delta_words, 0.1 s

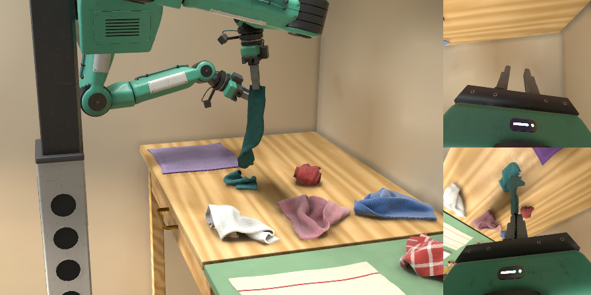R 103 397 1898, 12 99 -5, 24 2 97, 2. L 117 498 2159, 87 46 19, -9 -23 97, 30. Base. Camera 846, 0 30 95, 100 0 0

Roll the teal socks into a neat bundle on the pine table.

R right 1 up 23 near 1 tipright 2 open 1 L right 0 B500500500
